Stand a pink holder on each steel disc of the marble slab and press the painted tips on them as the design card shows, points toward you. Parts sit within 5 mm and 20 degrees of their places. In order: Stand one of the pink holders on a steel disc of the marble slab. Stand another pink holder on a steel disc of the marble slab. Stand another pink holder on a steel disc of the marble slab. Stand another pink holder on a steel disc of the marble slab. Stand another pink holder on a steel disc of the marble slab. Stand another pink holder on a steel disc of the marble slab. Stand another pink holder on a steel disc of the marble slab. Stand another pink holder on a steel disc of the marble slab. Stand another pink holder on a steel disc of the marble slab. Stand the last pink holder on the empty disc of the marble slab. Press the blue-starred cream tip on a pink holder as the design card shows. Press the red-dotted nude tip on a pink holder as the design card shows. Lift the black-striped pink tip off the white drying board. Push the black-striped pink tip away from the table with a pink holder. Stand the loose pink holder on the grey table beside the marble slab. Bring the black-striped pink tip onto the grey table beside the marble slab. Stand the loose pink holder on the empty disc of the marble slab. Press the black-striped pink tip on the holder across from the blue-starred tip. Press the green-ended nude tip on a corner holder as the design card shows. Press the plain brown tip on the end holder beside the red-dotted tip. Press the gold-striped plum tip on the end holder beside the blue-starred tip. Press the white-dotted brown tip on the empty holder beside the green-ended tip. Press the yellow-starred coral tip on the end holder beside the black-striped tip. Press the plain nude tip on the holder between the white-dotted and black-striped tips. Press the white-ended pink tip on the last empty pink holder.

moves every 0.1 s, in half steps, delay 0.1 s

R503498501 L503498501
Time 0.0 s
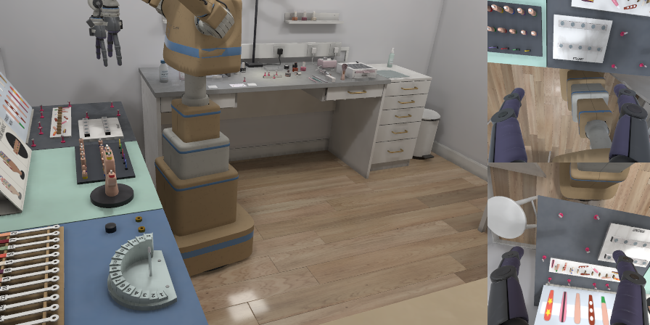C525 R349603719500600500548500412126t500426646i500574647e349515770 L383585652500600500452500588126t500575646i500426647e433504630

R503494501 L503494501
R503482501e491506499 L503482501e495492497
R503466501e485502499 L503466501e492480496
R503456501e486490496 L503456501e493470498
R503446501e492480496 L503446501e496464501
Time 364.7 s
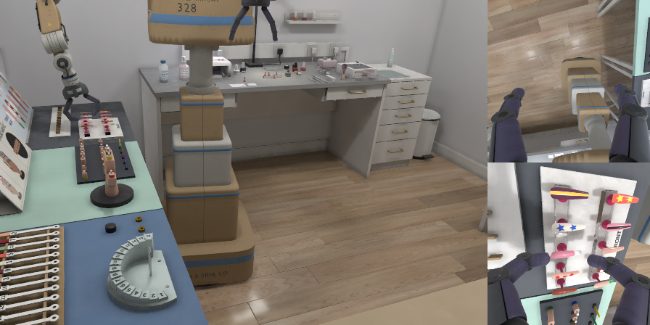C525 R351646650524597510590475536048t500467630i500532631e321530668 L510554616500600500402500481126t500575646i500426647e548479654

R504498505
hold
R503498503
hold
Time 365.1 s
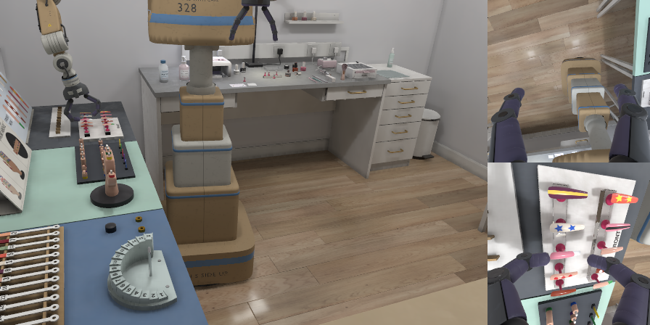C525 R351646650524597509590474536048t500467630i500532631e321530668 L510554616500600500402500481126t500575646i500426647e548479654

hold
R501496502
hold
R501494502
R501492502499500503500
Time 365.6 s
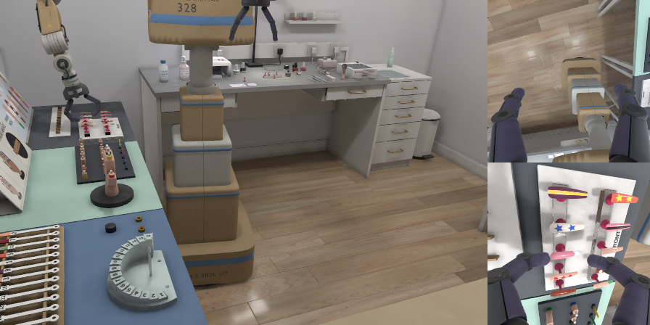C525 R351646650524597509590474536048t500467630i500532631e321530668 L510554616500600500402500481126t500575646i500426647e548479654

R501490502494500513500
R501490504489500525500
R501492504487502532500
R501496504487502532500
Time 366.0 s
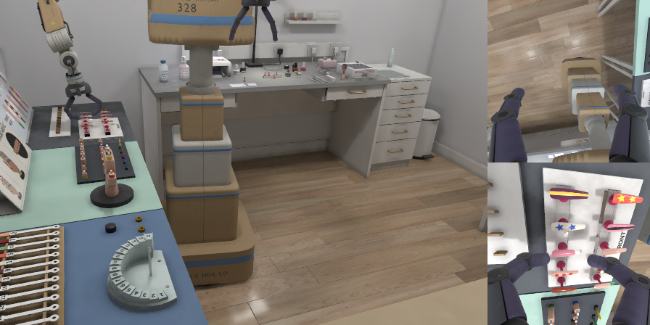C525 R351645650512599505592487537048t500467630i500532631e321529669 L510554616501600500402501481126t500575646i500426647e548479654

R501496504492500522500
hold
hold
R503498501
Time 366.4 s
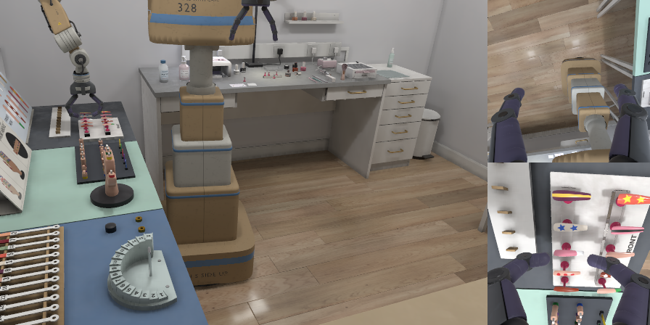C525 R350645650500600500593500537048t500467630i500532631e321530669 L510554616500600500402500481126t500575646i500426647e548479654

R500498500
R488498496
R474498492
R466500488
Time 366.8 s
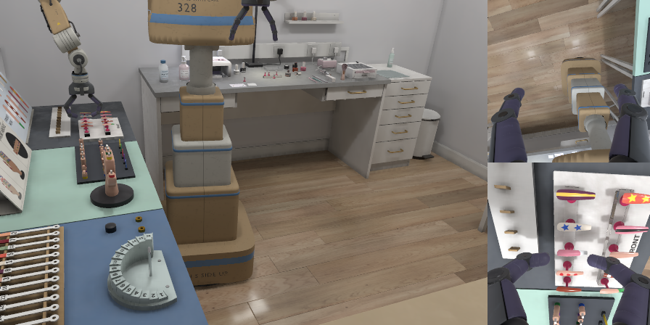C525 R349645649500600500593500537048t500467630i500532631e321530669 L510554616500600500402500481126t500575646i500426647e548479654

R466502486
R478506492
R494506500
R501498504
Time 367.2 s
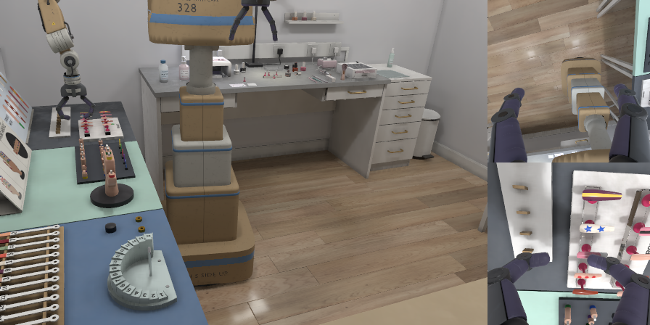C525 R343647647500600501593500537048t500467630i500532630e321529669 L510554616500600500402500481126t500575646i500426647e548479654

R503488508t500499503i500507509
R508476529t500493512i500520517
R513466559t500480515i500518514
R522464596i500515508
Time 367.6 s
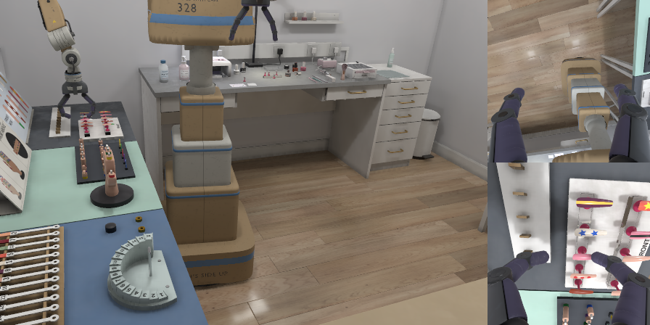C525 R344644651500600500593500537065t500463638i500545643e321527669 L510554616500600500402501481126t500575646i500426647e548479654

R528464619i500505502
R529466631t500497501
R529468630
R523474606t500499500
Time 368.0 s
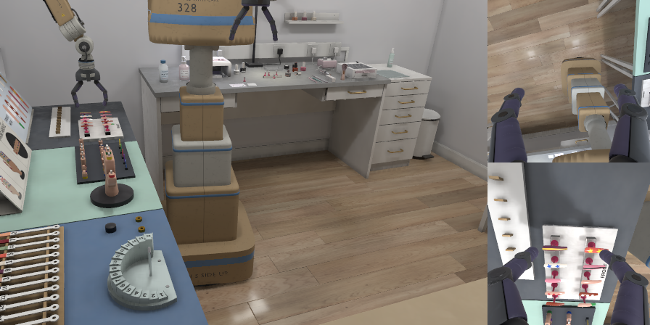C525 R349637676499600501593500537089t500448646i500554647e320518671 L510554616500600500402500481126t500575646i500426647e548479654

R517480576
R510488541
hold
hold
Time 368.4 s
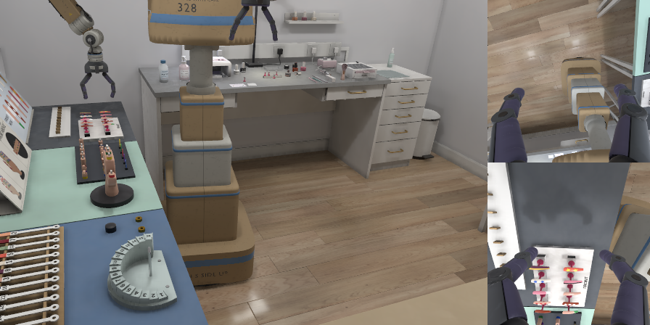C525 R352634689500600501593500537090t500446646i500553647e319519673 L510554616500600500402500481126t500575646i500426647e548479654

hold
hold
hold
hold
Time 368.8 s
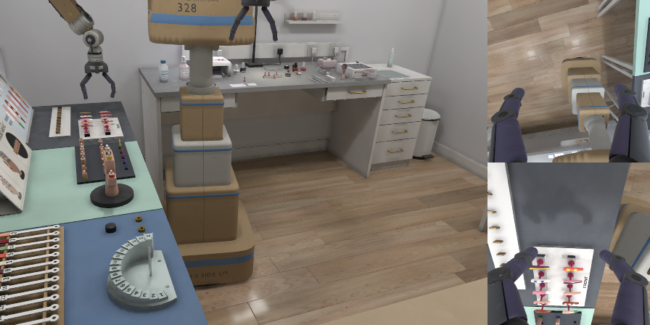C525 R352634689500600500593500537090t500446646i500553647e319519673 L510554616500600500402500481126t500575646i500426647e548479654

hold
hold
hold
hold
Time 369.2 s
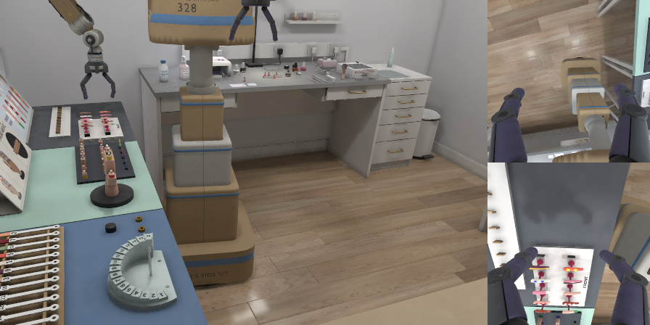C525 R352634689500600500593500537090t500446646i500553647e319519673 L510554616500600500402500481126t500575646i500426647e548479654

done
